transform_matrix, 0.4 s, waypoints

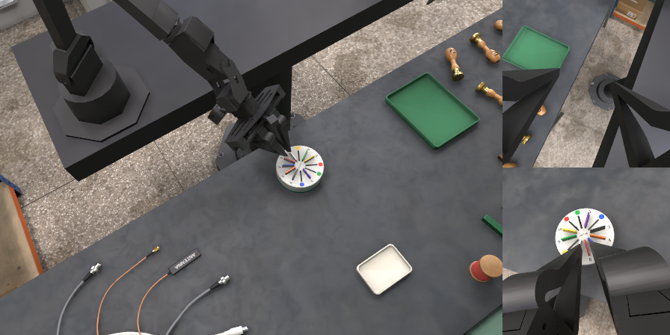R 410 -209 864, 60 26 -76, 45 -89 5, 11. L 308 181 974, 19 -58 -79, -97 -22 -7, 66. Camera 729 -428 1538, -42 19 -89, 53 85 -7
right matrix: 0.663 0.449 0.599 0.410 0.371 -0.892 0.258 -0.209 0.650 0.051 -0.758 0.864; gripper: 0.011
left matrix: 0.135 -0.973 0.188 0.308 -0.783 -0.221 -0.581 0.181 0.607 -0.069 -0.792 0.974; gripper: 0.066

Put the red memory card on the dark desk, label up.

right matrix: 0.663 0.449 0.599 0.411 0.367 -0.892 0.263 -0.210 0.652 0.046 -0.756 0.841
left matrix: 0.135 -0.973 0.189 0.309 -0.784 -0.221 -0.580 0.181 0.606 -0.069 -0.792 0.974
